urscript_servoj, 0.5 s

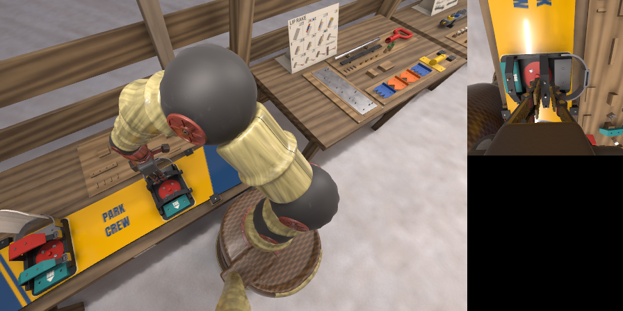R joints -29 0 35 104 -1 40 -56, 445 227 144, 1 0 -100, 100 -8 1, 18. Torso joints 220. Base. Camera 28 156 865, 38 -29 -88, -59 -81 0
servoj([-0.5033, -0.0057, 0.6134, 1.8120, -0.0096, 0.7048, -0.9795])
rq_move(220)
set_torso([0.220])
set_base([0.000, 0.000, 0.0000])

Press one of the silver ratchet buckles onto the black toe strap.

servoj([-0.5045, -0.0039, 0.6128, 1.8105, -0.0099, 0.7074, -0.9780])
rq_move(198)
set_base([0.000, 0.000, -0.0001])
